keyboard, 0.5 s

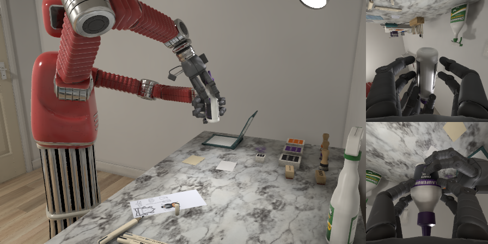R 90 169 969, 50 86 8, -16 0 99, 42, tips 19 -30 146, 18 28 146, -18 31 146, -18 -34 146. L 98 219 978, 12 3 -99, 99 -8 12, 49, tips 18 32 146, 18 -33 146, -18 -33 146, -18 33 146. Camera 1207, 0 26 97, 100 1 0

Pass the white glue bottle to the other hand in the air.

R> x14 index 1 0 -1 middle 1 0 0 ring 1 0 0 L> s4 x6 thumb 0 -2 1 index 0 1 1 middle 0 1 1 ring 0 -1 1
